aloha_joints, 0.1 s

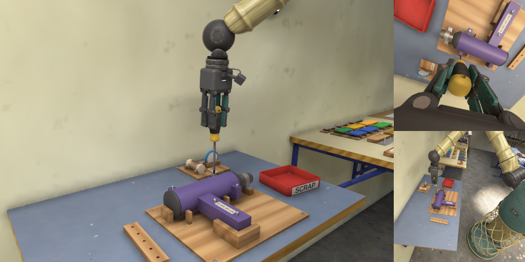R joints 158 49 -5 109 -59 -51 -141, 629 -559 223, 4 -2 -100, 40 92 0, 31. Torso joints 709. Base. Camera 344 240 411, 38 -89 -25, -92 -39 1
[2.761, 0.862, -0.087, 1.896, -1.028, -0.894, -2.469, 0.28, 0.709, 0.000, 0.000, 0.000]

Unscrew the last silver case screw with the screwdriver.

[2.778, 0.847, -0.098, 1.909, -1.029, -0.885, -2.434, 0.20, 0.709, 0.000, 0.000, 0.001]
